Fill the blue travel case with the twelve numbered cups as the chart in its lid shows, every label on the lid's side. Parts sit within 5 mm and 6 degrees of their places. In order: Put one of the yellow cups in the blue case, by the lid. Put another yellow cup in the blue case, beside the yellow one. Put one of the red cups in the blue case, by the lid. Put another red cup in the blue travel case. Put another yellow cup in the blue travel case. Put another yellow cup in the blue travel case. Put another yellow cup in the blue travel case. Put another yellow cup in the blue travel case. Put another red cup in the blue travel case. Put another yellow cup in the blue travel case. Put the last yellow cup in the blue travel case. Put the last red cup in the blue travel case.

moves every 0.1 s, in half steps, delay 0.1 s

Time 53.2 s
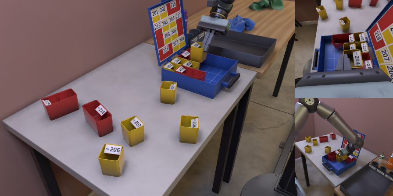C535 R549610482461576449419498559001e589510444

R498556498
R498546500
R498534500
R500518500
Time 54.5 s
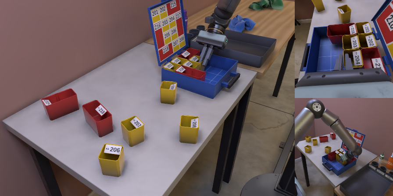C535 R550621483461576449419498559008e586515448

R519450526501504496500
R496460499502516486500
R465478464505528475508
R437494433506542467500
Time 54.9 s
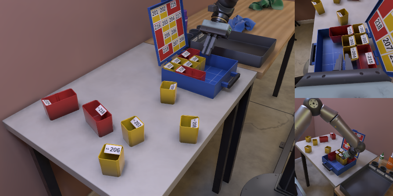C535 R550612485462580453425503566008e587510440

R420502413507554463500
R415504404509558461500
R415502404509562461500
R415504406511566462500
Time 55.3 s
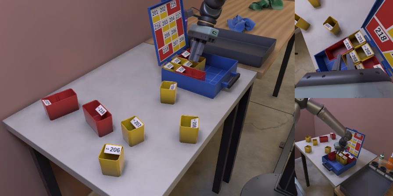C535 R533613466472592472459516590016e584506415

R415506406516566464500
R422512411517562463500
R436518424520554465500
R457516445515538474500
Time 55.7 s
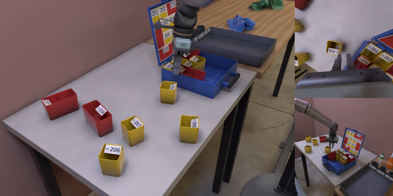C535 R516614447490599493509508599016e575517390

R476512469510524485500
R491506489
hold
hold
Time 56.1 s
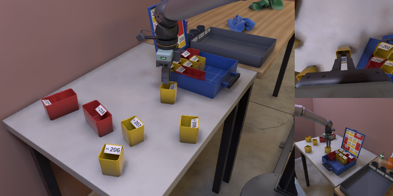C535 R511617441500600500524500597016e572522384

hold
R500518500e491512495
R500534500
R500536500
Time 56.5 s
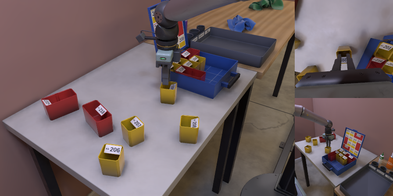C535 R511619441500600500524500597016e570524384

R500528502
R500520502
R500512500500502500516
hold
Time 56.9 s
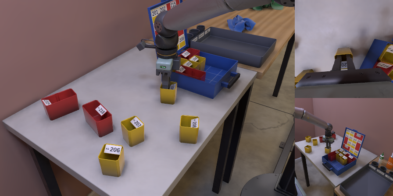C535 R511625441500600500524500597016e569526384

R500500500500500500500
hold
hold
hold
R500484500
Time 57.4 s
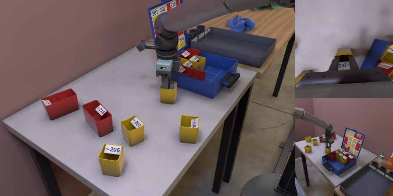C535 R511625441500600500525500597029e569526384

R500464500500498500500
R504436503500486500500
R513416508500472500500
R524416515500446500500
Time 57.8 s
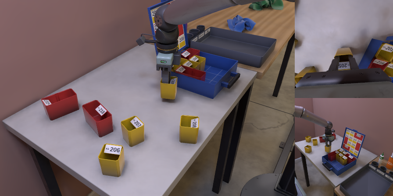C535 R512615442500600500517500598029e574519385

R535434522500422500500
R542462529500410500500
R548486528500404500500
R548496530500400500500
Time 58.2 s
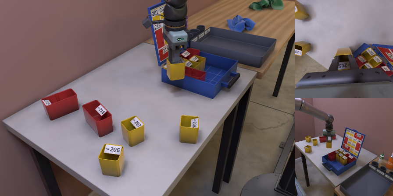C535 R520603447499600500459500591029e584507393

R550498532500398500500
R550500532500400500500
R552500532502400500500
R553500534502400500500
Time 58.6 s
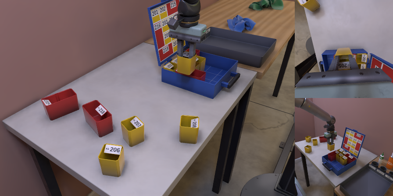C535 R531603453499600500407500537029e593499403

R553500536500400498500
R551502538500398498500
R551504538500400500500
R547510536500408500500
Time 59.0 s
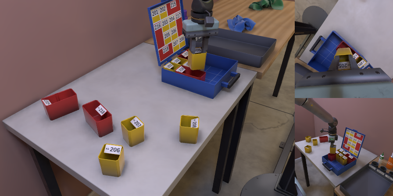C535 R542603461500600500407500462029e601495412

R541514535500420500500
R529514524500444500500
R516510514500468500500
R507506505500484500500
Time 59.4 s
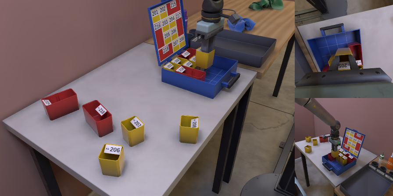C535 R550606468500600500438499421029e603494417

hold
hold
hold
R498506500502502498500
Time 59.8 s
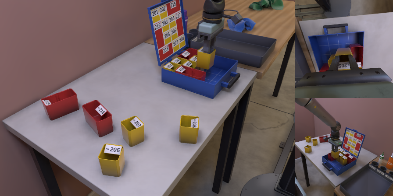C535 R551606468500600500442499419029e603494417

R496518501
R498534500
R500548500
R498554500
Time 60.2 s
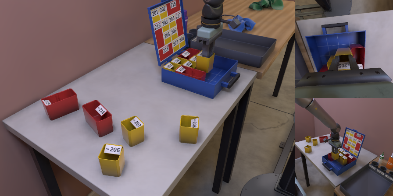C535 R550613468501600500441501419029e599496418

R496554501
R498546498
R500534500
R500518500
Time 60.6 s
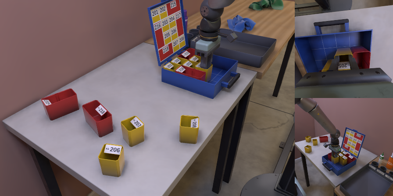C535 R550623468501600500441501419029e592500420

R500508500
hold
hold
R500500500500500500493
hold
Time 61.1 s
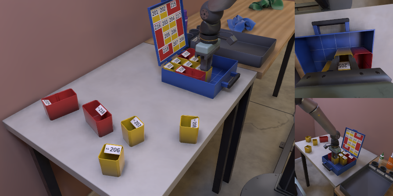C535 R550624468501600500441500419029e592501421

hold
hold
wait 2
R500486500
R498468498
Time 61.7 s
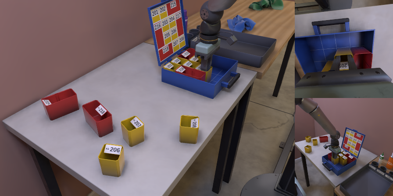C535 R550623468501600500441500419022e593500420

R498452496500502502500
R491446491501504504494
R476460471500508512500
R455482445499514522500
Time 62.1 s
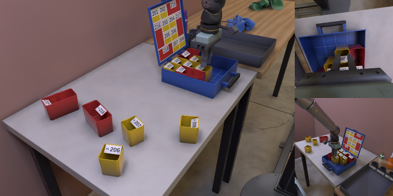C535 R547613465496600500438498421016e600496417

R435494422494524533500
R423498405489528538500
R420498397483528537500
R418498396478528531500
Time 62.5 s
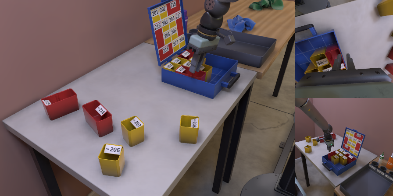C535 R531612445470595496428475435016e605493414

R422498397476528519500
R424500397475526507500
R426500395474524501500
R426500395474524499500
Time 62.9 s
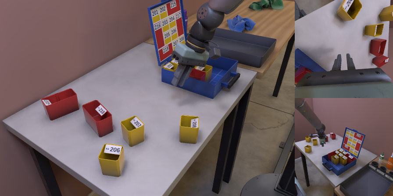C535 R515612423461591486419459457016e599496409

R426498395474526499500
R426500397476526499500
R428500396476524499500
R428500398475524497500
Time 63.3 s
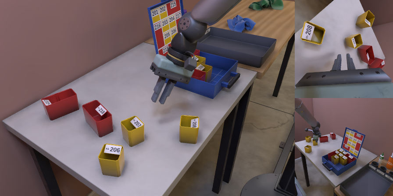C535 R498612399459588477413454482016e590501400

R429500400480524488500
R431502400487524477500
R435506401500526468500
R440508411511526460500
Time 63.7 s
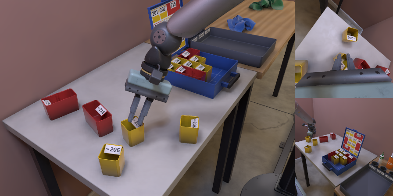C535 R483612378469592477405469503016e580514384

R452510425517522461500
R461512445520520467500
R468512452520518471500
R475514461517512476500
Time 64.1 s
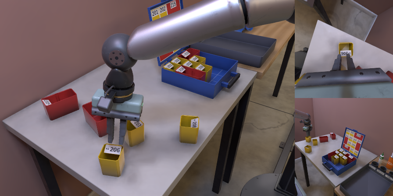C535 R474615364493600494401494515016e567537371

R483510476512508484500
R491504489505506493500
hold
hold
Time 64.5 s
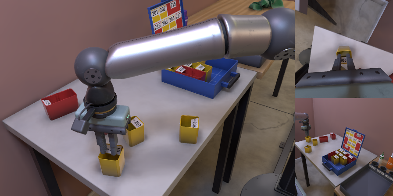C535 R472617360500600500402500520016e561549372

R500516500
R500534500
R500536500
R500528500
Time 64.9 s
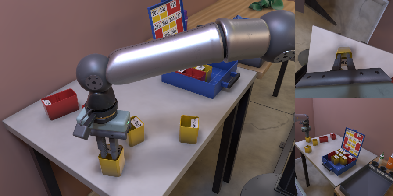C535 R472622361500600500402500520016e561550371

R500520500
R500512500500500500516
R500504500
hold
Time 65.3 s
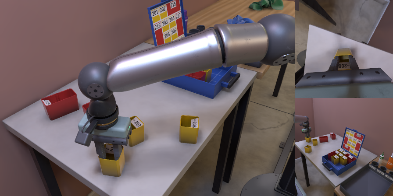C535 R472625361500600500402500520029e561551371

hold
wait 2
R500486500
R502466502
R510434513500496500500
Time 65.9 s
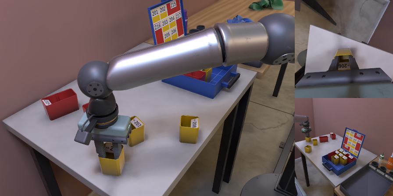C535 R472622361500600500402500520029e561550371

R522414529500490500500
R542414557500484500500
R559432581500478500500
R571460596502474500500e560404514
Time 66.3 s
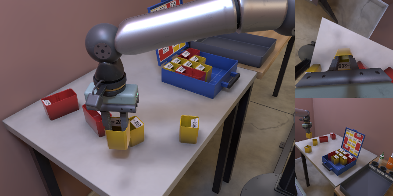C535 R481604372500600499400500508029e570530374

R576484601502472500500e557418521
R578498605500470500500e550426532
R578500607500470498500e546434541
R578500605502472498500
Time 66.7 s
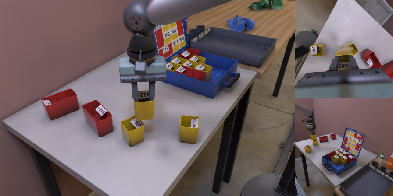C535 R498602395500600499401500486029e582513381

R576500603502472500500
R576498605500470500500
R576500605500470498500
R576500605502472498500
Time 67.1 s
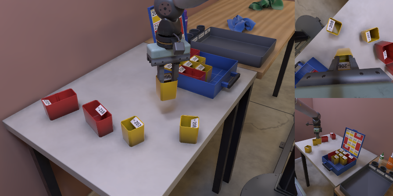C535 R515603418500600499407499464029e591503392

R576500605502472500500
R576500605500472500500
R576500607500470500500
R576498605502470500500
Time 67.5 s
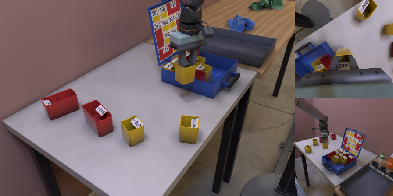C535 R532603442500600499417499444029e599496404

R576498605502472500500
R576502605500472498500
R574504605500472498500
R569510596500472500500
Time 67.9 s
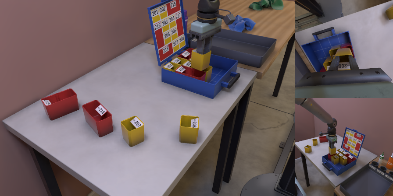C535 R549603465500600499431500428029e604494414

R561516585502476500500
R544514559502484500500
R522510533500490500500
R510506515
